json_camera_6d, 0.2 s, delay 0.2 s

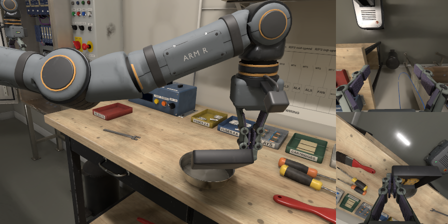R 157 75 439, 3 93 36, -100 1 6, 2. L -683 -241 1035, -5 94 34, -78 -25 57, 106. Camera 382, 5 -94 -34
{"right": {"position": [0.157, 0.075, 0.439], "rotation": [-0.048, 0.360, -0.932, -0.998, 0.013, 0.057], "gripper": 0.002}, "left": {"position": [-0.683, -0.241, 1.035], "rotation": [-0.619, 0.240, -0.748, -0.784, -0.250, 0.569], "gripper": 0.106}}

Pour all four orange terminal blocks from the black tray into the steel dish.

{"right": {"position": [0.158, 0.075, 0.436], "rotation": [-0.047, 0.345, -0.938, -0.998, 0.017, 0.056], "gripper": 0.000}, "left": {"position": [-0.683, -0.241, 1.035], "rotation": [-0.619, 0.240, -0.747, -0.784, -0.249, 0.569], "gripper": 0.106}}
